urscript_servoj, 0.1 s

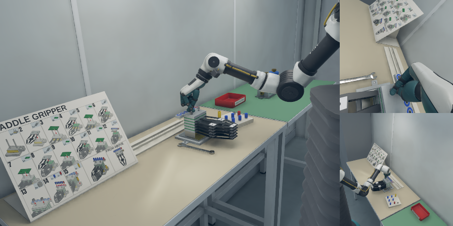R joints 24 24 90 35 -78 -18, 549 -340 982, 1 0 -100, 95 32 1, 0, tips 9 56 118, 19 36 119, 6 45 71, -10 40 66, -22 39 59. Torso joints 463. Base. Camera 383 853 1394, 20 -92 -33, -98 -19 -7
servoj([0.4163, 0.4119, 1.5774, 0.6109, -1.3691, -0.3065])
rq_move(255)
set_thumb([0.009, 0.056, 0.118])
set_index([0.019, 0.036, 0.119])
set_middle([0.006, 0.045, 0.071])
set_ring([-0.010, 0.040, 0.066])
set_little([-0.022, 0.039, 0.059])
set_torso([0.463])
set_base([0.000, 0.000, 0.0000])

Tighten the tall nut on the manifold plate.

servoj([0.4177, 0.4079, 1.5754, 0.6071, -1.3708, -0.3066])
set_thumb([0.018, 0.072, 0.108])
set_index([0.022, 0.024, 0.109])
set_middle([0.006, 0.044, 0.070])
set_ring([-0.010, 0.040, 0.063])
set_little([-0.021, 0.039, 0.057])
set_base([0.000, 0.000, -0.0005])
